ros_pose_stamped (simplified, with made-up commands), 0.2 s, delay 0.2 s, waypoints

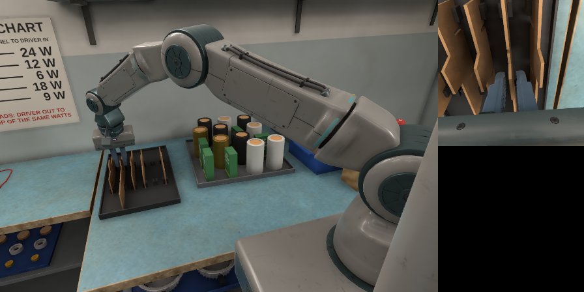R 626 443 70, 21 0 -98, -1 100 0, 13. Base. Camera -161 332 486, 86 -24 -45, -28 -96 -3
pose: {position: {x: 0.6265, y: 0.4430, z: 0.0700}, orientation: {x: -0.004, y: 0.995, z: -0.001, w: 0.104}}
gripper: {position: 0.0131}
base: {forward: 0.0000, left: 0.0000, turn_left: 0.000}

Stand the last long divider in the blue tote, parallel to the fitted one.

pose: {position: {x: 0.6265, y: 0.4430, z: 0.0720}, orientation: {x: -0.004, y: 0.995, z: -0.001, w: 0.103}}
gripper: {position: 0.0001}
base: {forward: 0.0001, left: 0.0000, turn_left: -0.001}
